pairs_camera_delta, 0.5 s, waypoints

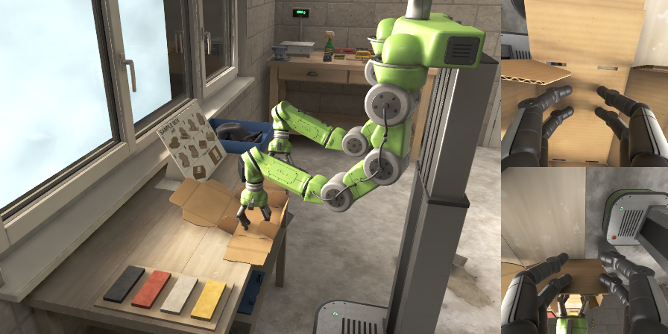R 109 36 1614, -8 99 7, 98 10 -20, 44, tips 19 -31 147, 18 30 146, -18 30 147, -18 -28 146. L 14 207 1443, 0 90 43, -98 -8 17, 36, tips 19 25 147, 18 -26 147, -18 -24 147, -18 25 147. Base. Camera 822, 0 -90 -43

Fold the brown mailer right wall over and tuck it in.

R: position x=-18 y=-11 z=+2 rotation rx=-2.3 ry=+33.2 rz=+3.0 grip=-1 thumb thumb_x=+0 thumb_y=+0 thumb_z=+0 index index_x=+0 index_y=+0 index_z=-1 middle middle_x=+0 middle_y=+1 middle_z=+0 ring ring_x=+0 ring_y=-2 ring_z=+0 | L: position x=+5 y=+13 z=+5 rotation rx=+0.0 ry=+0.0 rz=-0.9 grip=-1 thumb thumb_x=+0 thumb_y=-1 thumb_z=+0 index index_x=+0 index_y=+0 index_z=+2 middle middle_x=+0 middle_y=-3 middle_z=+1 ring ring_x=+0 ring_y=-3 ring_z=+0 | base forward=+0 left=+1 turn_left=+0.0
